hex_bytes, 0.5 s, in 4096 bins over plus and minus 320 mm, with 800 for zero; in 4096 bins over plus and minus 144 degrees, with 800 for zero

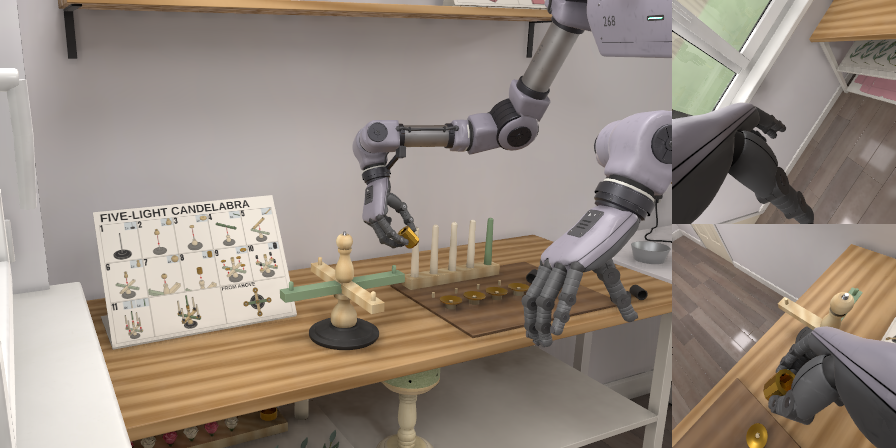R 159 405 1425, 67 74 1, -55 51 -66, 28, tips 15 24 124, 22 67 126, 5 67 125, -12 43 55, -28 40 51. L 295 315 731, 17 97 -14, 98 -16 13, 96, tips 15 12 123, 26 -105 124, 5 -106 125, -16 -106 122, -40 -102 103. Base. Camera 618, 0 26 97, 100 0 0

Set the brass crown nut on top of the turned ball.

86C96C5987706C364FDED7FF8067FE800800800800800800800800800800800800800800800800800800000800800800800800800800800800800800800800800800800800800
